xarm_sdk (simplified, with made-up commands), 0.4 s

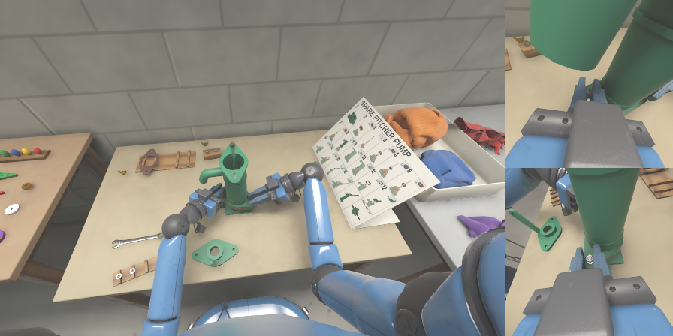R 479 -54 76, -6 88 -47, 100 7 0, 19. L 538 57 76, 76 -56 -34, -59 -81 0, 14. Base. Camera 106 -9 716, 63 -7 -78, -11 -99 0
right.set_servo_cartesian([479.3, -53.6, 76.4, 179.5, -62.2, 94.3])
right.set_gripper_position(175)
left.set_servo_cartesian([537.7, 57.5, 75.9, 179.3, -70.1, -35.7])
left.set_gripper_position(129)
base.move(0.0, 0.0, 0.0)

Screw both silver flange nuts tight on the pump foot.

right.set_servo_cartesian([479.5, -52.9, 75.9, 180.7, -62.0, 86.5])
right.set_gripper_position(105)
left.set_servo_cartesian([538.4, 57.8, 74.9, 179.4, -70.2, -42.5])
left.set_gripper_position(83)
base.move(0.1, -0.1, 0.0)
